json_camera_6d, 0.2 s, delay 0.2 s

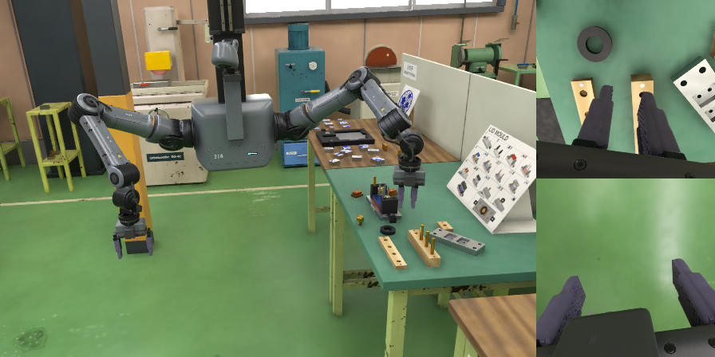R -465 260 1580, 4 93 36, -99 9 -11, 94. L 455 81 1480, 4 93 36, 98 4 -20, 28. Base. Camera 1574, -4 -93 -36
{"right": {"position": [-0.465, 0.260, 1.580], "rotation": [0.138, 0.352, -0.926, -0.989, 0.090, -0.113], "gripper": 0.094}, "left": {"position": [0.455, 0.081, 1.480], "rotation": [0.201, -0.362, 0.910, 0.979, 0.036, -0.202], "gripper": 0.028}, "base": [0.000, 0.000, 0.000]}

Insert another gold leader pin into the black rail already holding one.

{"right": {"position": [-0.465, 0.260, 1.580], "rotation": [0.138, 0.352, -0.926, -0.989, 0.091, -0.113], "gripper": 0.094}, "left": {"position": [0.456, 0.081, 1.481], "rotation": [0.201, -0.360, 0.911, 0.979, 0.036, -0.202], "gripper": 0.028}, "base": [0.012, 0.002, 0.000]}
